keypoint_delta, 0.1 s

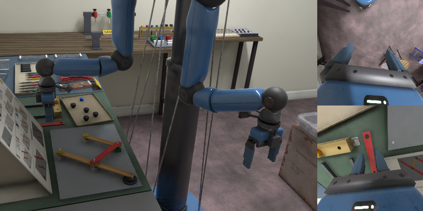R -408 765 1338, 0 100 0, 32 0 -95, 34. L 381 666 970, 0 100 0, 90 0 44, 94. Base. Camera 1604, 3 45 89, 100 -7 0

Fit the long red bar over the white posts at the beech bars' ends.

R501512500500500501500501501 L500500500 B500500500
